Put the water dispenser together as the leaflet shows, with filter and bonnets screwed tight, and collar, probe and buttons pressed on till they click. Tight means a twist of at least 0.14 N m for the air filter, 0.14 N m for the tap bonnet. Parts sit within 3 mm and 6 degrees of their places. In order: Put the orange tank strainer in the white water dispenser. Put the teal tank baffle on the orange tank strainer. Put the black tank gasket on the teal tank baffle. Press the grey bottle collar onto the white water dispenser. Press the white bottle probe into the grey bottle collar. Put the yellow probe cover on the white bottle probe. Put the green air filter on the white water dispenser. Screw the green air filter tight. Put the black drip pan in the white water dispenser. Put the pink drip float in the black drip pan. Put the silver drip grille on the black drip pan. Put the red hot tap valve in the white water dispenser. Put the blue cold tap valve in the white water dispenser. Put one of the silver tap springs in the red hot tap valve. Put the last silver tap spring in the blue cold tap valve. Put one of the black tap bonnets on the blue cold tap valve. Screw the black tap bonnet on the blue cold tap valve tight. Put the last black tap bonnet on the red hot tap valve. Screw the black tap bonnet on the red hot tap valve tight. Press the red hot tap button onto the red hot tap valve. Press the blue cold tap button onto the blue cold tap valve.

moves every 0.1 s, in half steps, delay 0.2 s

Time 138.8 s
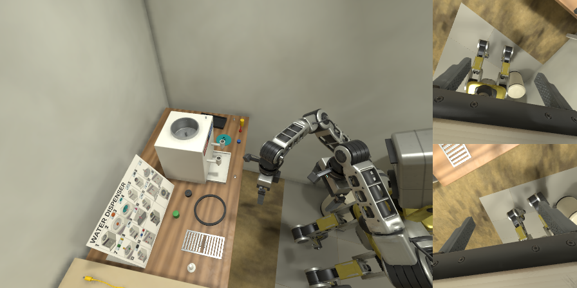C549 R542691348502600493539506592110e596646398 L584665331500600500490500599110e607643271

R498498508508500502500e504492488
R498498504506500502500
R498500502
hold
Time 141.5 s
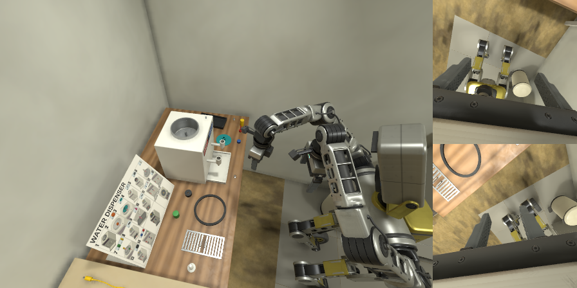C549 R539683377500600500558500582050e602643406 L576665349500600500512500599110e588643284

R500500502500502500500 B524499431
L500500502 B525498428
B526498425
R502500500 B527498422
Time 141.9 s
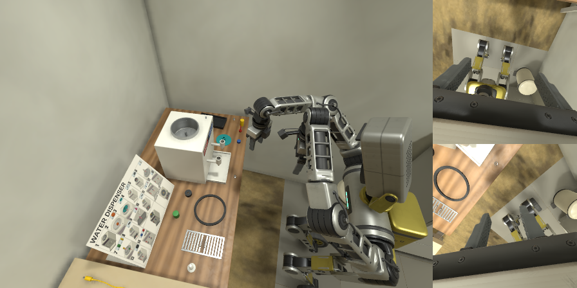C549 R541683403500600500574500568050e609643418 L572665368500600500532500595110e571643301

B528498420
B528498419
B528498418
B528498417
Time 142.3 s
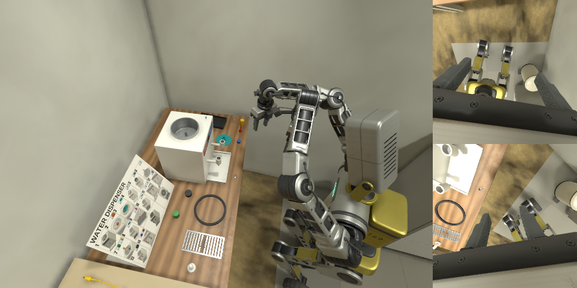C549 R551683432500600500588500548050e620643430 L573665391500600500554500584110e556643326

B529498417
B528498418
B528498420
B527498421
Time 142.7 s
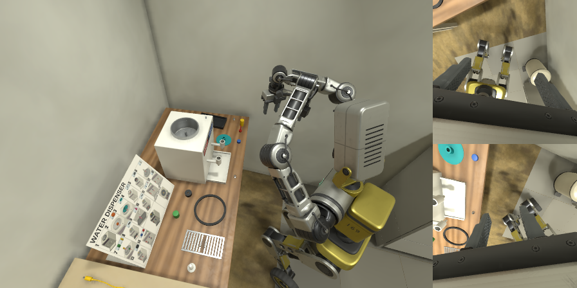C549 R569683459500600500597500524050e635643439 L579665413500600500573500568110e546643355

B527498423
B526498426
B524498430
B523498433
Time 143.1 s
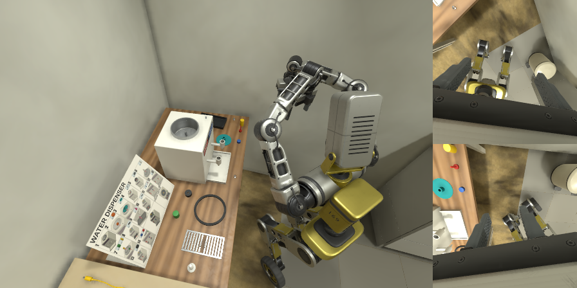C549 R592683480500600500600500500050e651643445 L591665433500600500588500548110e545643385

B521499437
B520499442
B518499448
B516499453
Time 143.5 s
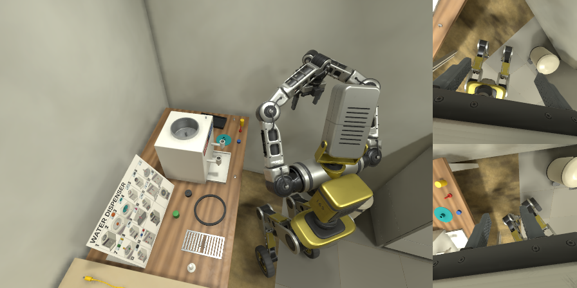C549 R614683492500600500598500480050e666643446 L603665447500600500596500530110e549643409

R498500500 B514500458
L498500498 B513500464
B511500470
B508500477
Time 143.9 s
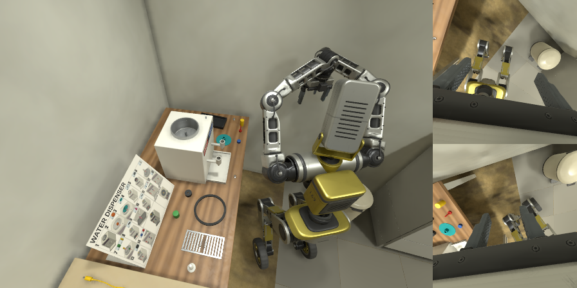C549 R631683498500600500594500466050e676643445 L614665454500600500599500516110e555643426

B505500483
R498500500500498500500 B503500490
R498500500
B502500504
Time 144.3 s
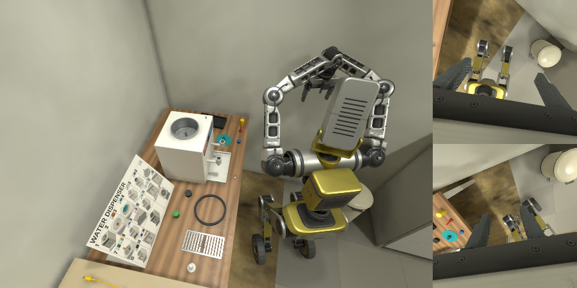C549 R638683500500600500592500460050e681643444 L619665457500600500600500509110e559643434

L498500500 B505500512
B509500520
B512500528
R498500502 B515500535
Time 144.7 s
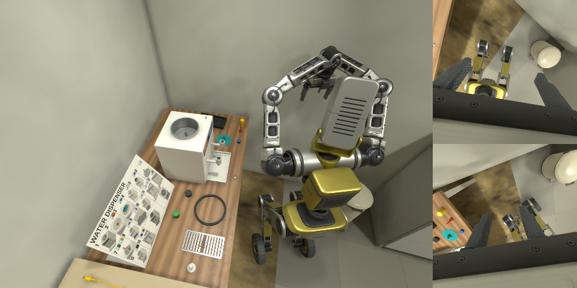C549 R635683502500600500593500463050e680643446 L617665459500600500599500512110e558643435

B517501542
B520501549
L498500500 B523501555
R498500500 B525501560
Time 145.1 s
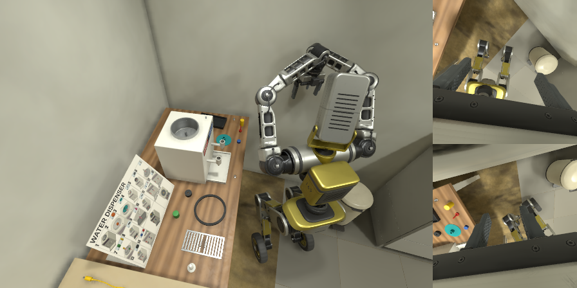C549 R619683510500600500596500474050e671643459 L606665466500600500597500523110e551643435

B527502565
B529502570
L498500500 B531502574
B532502577
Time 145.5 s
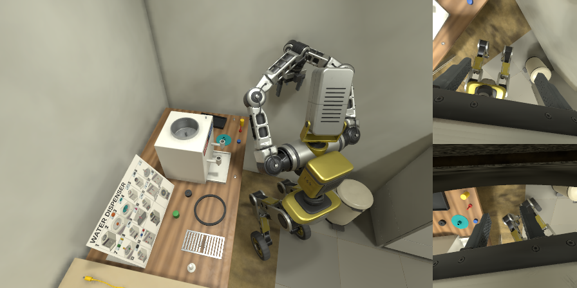C549 R590683520500600500600500493050e652643478 L586665473500600500591500541110e538643433

B532503579
B533503580
R498500498 B533503581
B533502581
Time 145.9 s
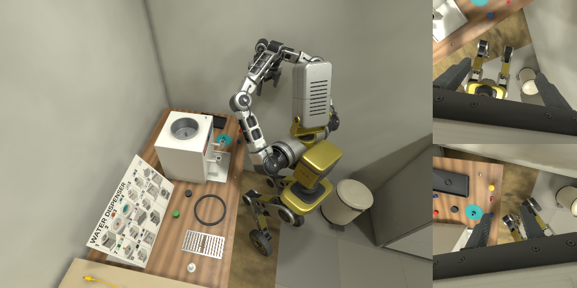C549 R553683524500600500599500517050e623643498 L559665477500600500579500562110e523643427

B533502580
B532502579
B531502577
B530502573
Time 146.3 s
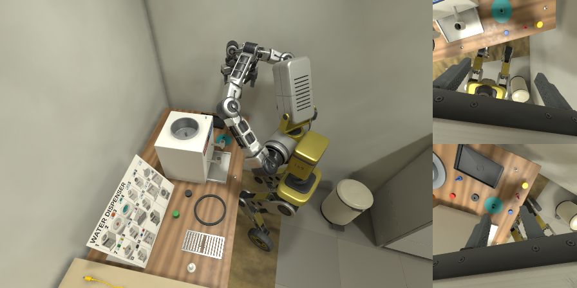C549 R514683518500600500591500541050e588643510 L532665475500600500561500579110e509643417

B529502569
B527502565
R502500500 B525502560
B522501554
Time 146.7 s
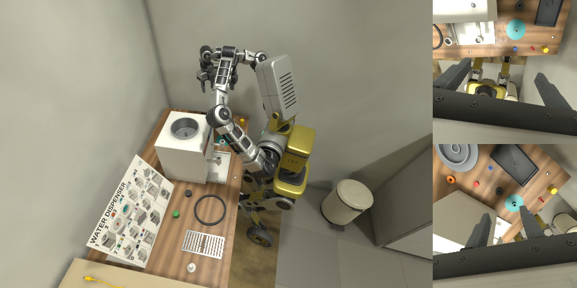C549 R481683504500600500580500560050e555643514 L508665467500600500542500591110e499643405

B519501547
R500500502 B517500541
B514500534
R500500502 B511500526
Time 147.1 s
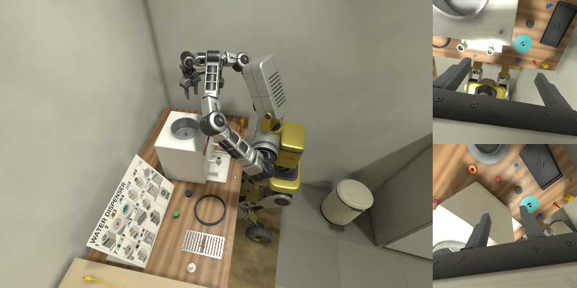C549 R461683491500600500569500572050e530643511 L493665458500600500527500596110e494643394

B508500519
L502500502 B505500511
R502500502
hold
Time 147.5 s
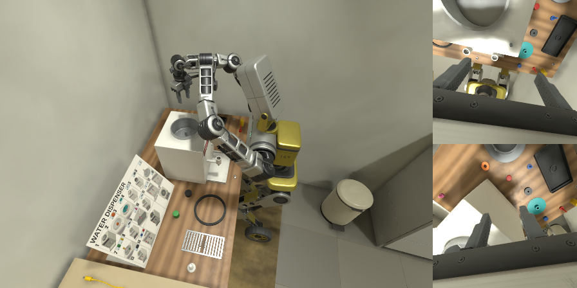C549 R451683484500600500564500577050e518643509 L487665453500600500519500598110e492643389

hold
hold
hold
R500494500e500494500 L500494500e500494500
R500480500e500480500 L500480500e500480500
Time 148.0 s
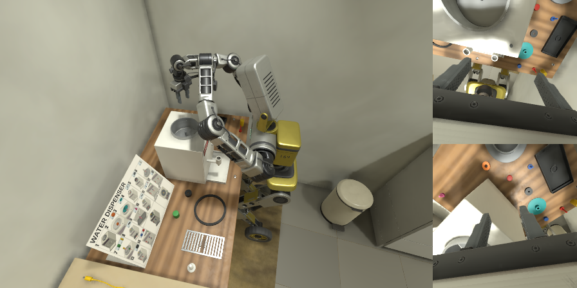C549 R451683484500600500564500577050e517643509 L487665453500600500519500598110e491643389

R500462500e500466498 L500462500e502464502
R500452500e500458496 L500452500e504458504
R500452500e500458496 L500452500e504458504
R500460500e500462500 L500460500e500460500
